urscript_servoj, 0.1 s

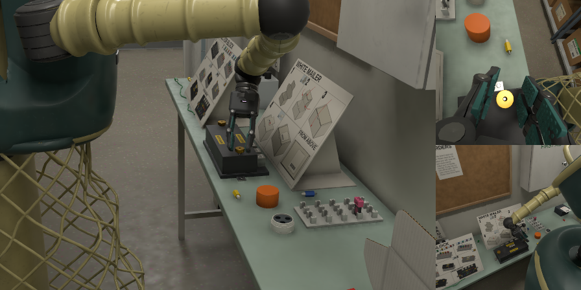R joints 100 22 60 117 98 95 -162, 533 -85 949, -17 -54 -82, -96 29 0, 37. Torso joints 746. Camera 317 -1484 1532, 10 92 -38, 99 -10 2
servoj([1.7532, 0.3806, 1.0443, 2.0412, 1.7185, 1.6578, -2.8310])
rq_move(171)
set_torso([0.746])

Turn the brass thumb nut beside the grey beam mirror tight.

servoj([1.7550, 0.4240, 1.0600, 2.0742, 1.6821, 1.6035, -2.8347])
